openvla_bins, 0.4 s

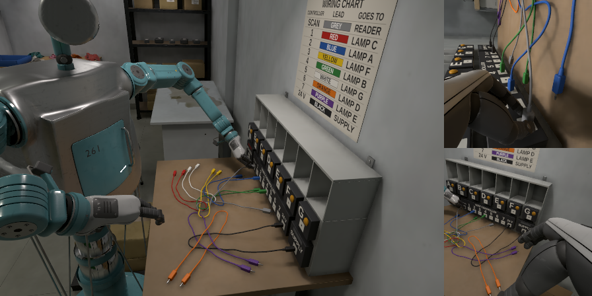R -192 151 561, -9 52 85, 97 -15 19, 96, tips 15 -12 123, 21 106 124, 4 106 125. L 128 74 1238, 66 63 40, -10 -46 88, 7, tips 19 -32 124, 16 -63 126, 6 -45 62. Base. Camera 692, 3 -89 -46

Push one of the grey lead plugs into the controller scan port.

128 128 128 128 128 128 255 128 128 128 128 128 128 128 128 128 92 91 102 128 128 129 62 126 139 128 128 117 127 128 128 132 128 128 128
